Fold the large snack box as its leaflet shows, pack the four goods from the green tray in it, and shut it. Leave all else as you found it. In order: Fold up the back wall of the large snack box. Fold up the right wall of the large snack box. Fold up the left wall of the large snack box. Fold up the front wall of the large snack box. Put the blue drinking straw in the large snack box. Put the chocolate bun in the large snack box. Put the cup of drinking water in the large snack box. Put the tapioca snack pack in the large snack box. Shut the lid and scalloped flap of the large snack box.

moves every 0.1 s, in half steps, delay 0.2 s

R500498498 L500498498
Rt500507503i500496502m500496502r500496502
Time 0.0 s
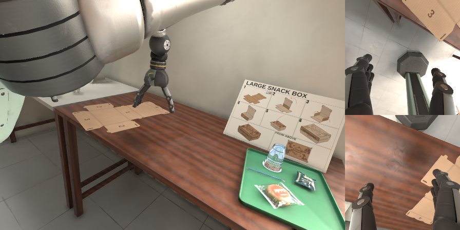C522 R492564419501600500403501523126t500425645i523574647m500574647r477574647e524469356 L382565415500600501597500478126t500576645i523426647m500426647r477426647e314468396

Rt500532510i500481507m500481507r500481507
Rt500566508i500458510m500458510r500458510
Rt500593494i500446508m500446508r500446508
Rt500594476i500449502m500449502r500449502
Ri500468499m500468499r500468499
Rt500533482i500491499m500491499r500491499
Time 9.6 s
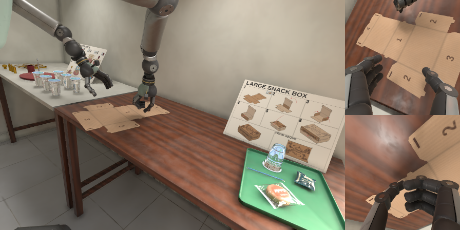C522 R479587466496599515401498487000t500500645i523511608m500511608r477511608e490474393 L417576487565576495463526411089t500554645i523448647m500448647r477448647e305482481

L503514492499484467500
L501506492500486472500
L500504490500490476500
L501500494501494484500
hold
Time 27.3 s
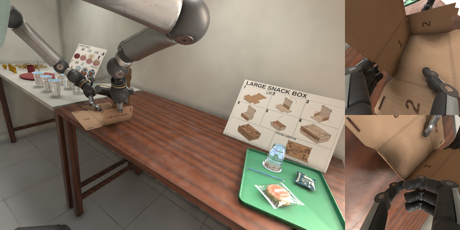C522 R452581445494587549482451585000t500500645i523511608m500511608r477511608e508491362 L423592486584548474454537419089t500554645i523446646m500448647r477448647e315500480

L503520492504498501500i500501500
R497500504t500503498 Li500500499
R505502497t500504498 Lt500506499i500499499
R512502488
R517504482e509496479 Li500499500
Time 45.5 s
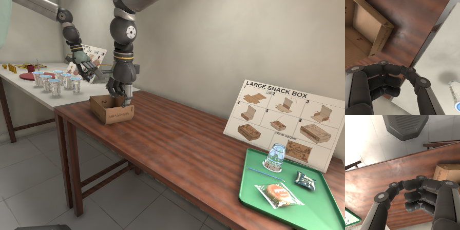C522 R467557398500599511429493570000t500499645i523511608m500511608r477511608e514462341 L391565503532595499409531528000t500500645i523489608m500489608r477489608e302469480

hold
hold
hold
R499498496 L499496496
R497498495 L497496495
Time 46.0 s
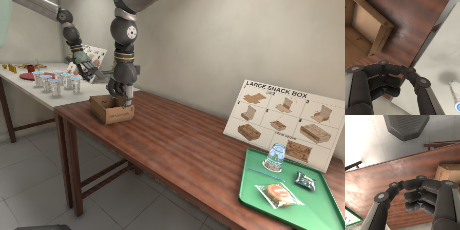C522 R467558398501599510429493570000t500499645i523511608m500511608r477511608e514461341 L391566503532595499409531528000t500500645i523489608m500489608r477489608e302469480

hold
hold
hold
R500498498 B501498503
B503491514
B507480530
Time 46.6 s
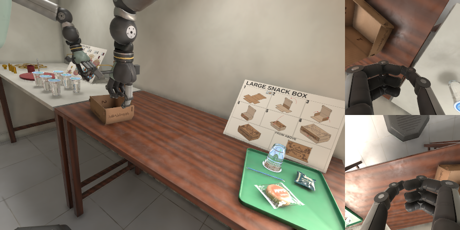C522 R467557398501599510429493570000t500499645i523511608m500511608r477511608e514461342 L390565503532595499409531528000t500500645i523489608m500489608r477489608e301469480

B512470546
L507498495 B516462558
L507498497500502502500 B518458566
B519456569
B518458567
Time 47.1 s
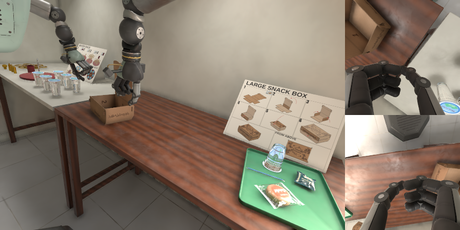C522 R474557409499599510419493559000t500499645i523511608m500511608r477511608e531461364 L382565501532595504406531514000t500500645i523489608m500489608r477489608e297469463

B517461562
B514468551
B510476538
B505487522
hold
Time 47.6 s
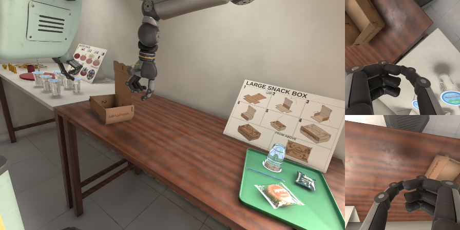C522 R481557427497599509408493539000t500499645i523511608m500511608r477511608e545461394 L371565496530595510405530493000t500500645i523489608m500489608r477489608e296469442

hold
hold
hold
hold
hold
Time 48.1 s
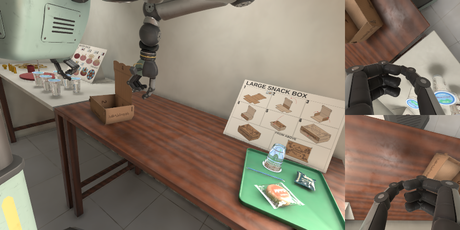C522 R480557429497599510407494537000t500499645i523511608m500511608r477511608e546461396 L368565495530595511405531491000t500500645i523489608m500489608r477489608e295469440

hold
hold
hold
hold
Rt500498501i500501503m500500503r500501503
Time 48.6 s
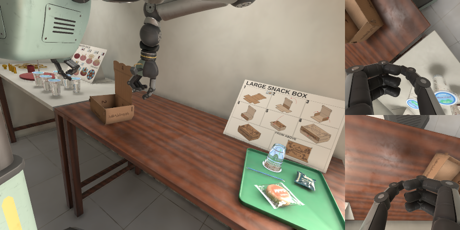C522 R481557429497599509407493537000t500499645i523511608m500511608r477511608e546461396 L369565496529595511405530491000t500500645i523489608m500489608r477489608e296469441

Rt500481506i500514522m500508519r500514522
Rt500460508i500548536m500530536r500548536
Rt500437502i500576525m500554535r500576525
Rt500440496i500574504m500551521r500574504
Rt500456492i500550488r500550488
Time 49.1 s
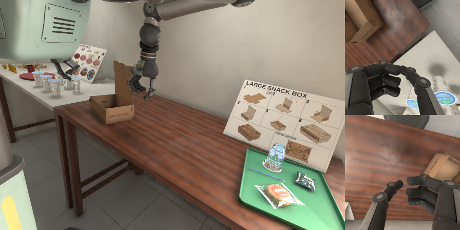C522 R481557429497599509407493537030t500479652i523535639m500526635r477535639e546461396 L369565496529595511405530491000t500500645i523489608m500489608r477489608e296469441

Rt500475492i500524487m500517498r500524487
Ri500510492r500510492
Rm500505499
R513502496500504500500t500501499i500502498m500497500r500502498
R539508494502512502500t500505500m500492500
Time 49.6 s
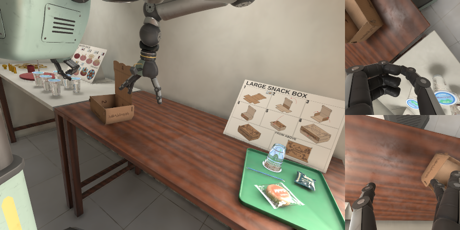C522 R481557429497599509407493537126t500426645i523600631m500573647r477600631e546461396 L369565496529595511405530491000t500500645i523489608m500489608r477489608e296469441

R567516488503518505500t500509500m500488500
R588524481505522505500t500510500m500489500
R599530475505524505500t500510500m500489500
R600530471505526505500t500508500m500489500
R598530467503528505500t500507500m500489500
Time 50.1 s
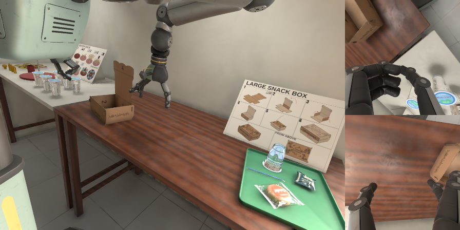C522 R496562427495599512414490549108t500435645i523600631m500561647r477600631e556469373 L369565496529595511405531491000t500500645i523489608m500489608r477489608e296469440

R597530465503530505500t500506500m500489500
R595528462503530505500t500507499m500489496
R594528458501532504500t500507499m500489492
R594526456501534504500t500508499m500489488
R594524456501536504500t500509499m500490487e482518420
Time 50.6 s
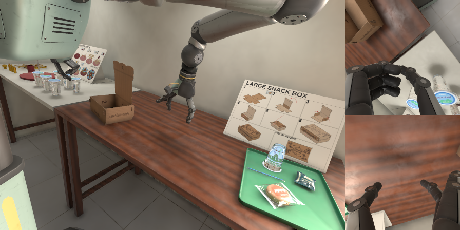C522 R522570417494598517431484570081t500445645i523600631m500544645r477600631e557476341 L369565496529595511405530491000t500500645i523489608m500489608r477489608e296469441

R592522456499536506500t500509496m500490491e482518434
R590522453499536506500t500510493m500489495e482516447
R589520451497536504500t500510490m500489498e483512453
R587520449498536502500t500510487m500490499
R589518451498536502500t500510490m500495500
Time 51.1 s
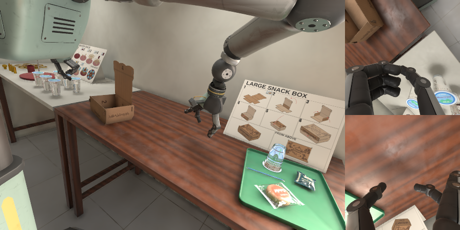C522 R547577405494598518459481589052t500458641i523600631m500528631r477600631e552481322 L369565496529595511405530491000t500500645i523489608m500489608r477489608e296469441

R589516449496536501500t500509493m500495500
R589514447496536501500t500508497
R592514446496534499500t500507500m500497500e497506493
R591512448496532499500t500506501e498506498
R591510450494532499500t500506501e504502511
